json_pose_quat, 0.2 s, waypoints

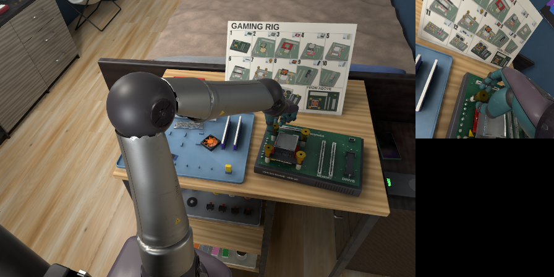R 555 -115 107, -1 0 -100, 97 -26 -1, 29, tips 15 25 125, 24 69 126, 6 69 125, -10 40 66, -22 39 59. Base. Camera -109 -193 774, 62 28 -73, 33 -94 -8
{"arm": {"position": [0.555, -0.115, 0.107], "rotation": [0.002, -0.793, -0.609, 0.003], "gripper": 0.029, "thumb": [0.015, 0.025, 0.125], "index": [0.024, 0.069, 0.126], "middle": [0.006, 0.069, 0.125], "ring": [-0.010, 0.040, 0.066], "little": [-0.022, 0.039, 0.059]}, "base": [0.000, 0.000, 0.000]}

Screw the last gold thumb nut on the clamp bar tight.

{"arm": {"position": [0.556, -0.114, 0.108], "rotation": [0.000, -0.758, -0.652, -0.001], "middle": [0.005, 0.069, 0.125], "ring": [-0.010, 0.039, 0.065]}}
